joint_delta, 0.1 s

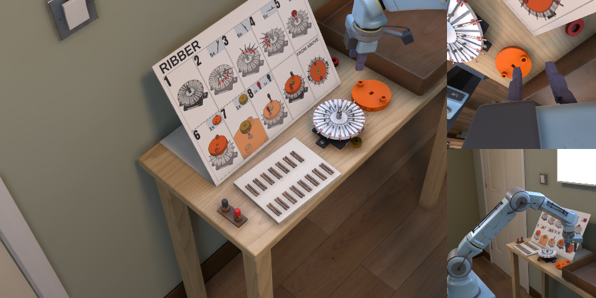R joints 21 42 12 82 -21 64 -84, 642 -129 850, 6 8 -100, 83 -56 0, 36. Torso joints 396. Camera 4 796 1887, 51 -40 -77, -69 -72 -8

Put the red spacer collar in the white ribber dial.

R552568571379422601282500 T502
